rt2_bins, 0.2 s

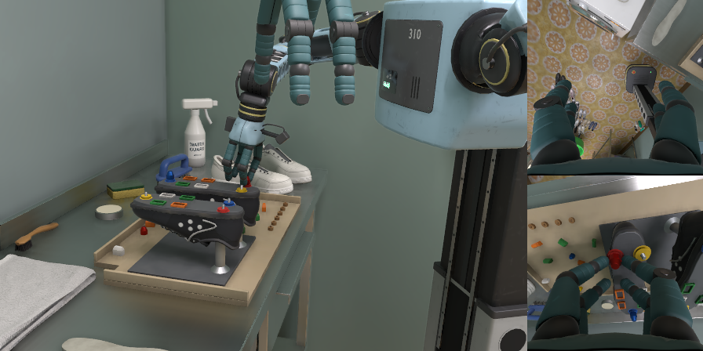R 353 -263 1075, 15 -10 -98, 56 83 0, 15, tips 18 -15 131, 19 16 131, -19 15 131, -19 -14 131. L 430 388 1361, 0 0 -100, 0 -100 0, 112, tips 19 66 131, 19 -66 131, -19 -66 131, -19 66 131. Base. Camera 574 853 1413, -23 -93 -28, -97 23 3

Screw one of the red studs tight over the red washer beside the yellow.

0 128 128 128 128 128 128 216 128 126 128 128 129 128 128 127 128 128 129 128 128 128 128 128 128 128 0 128 128 128 128 128 128 128 128 128 128 128 128 128 128 128
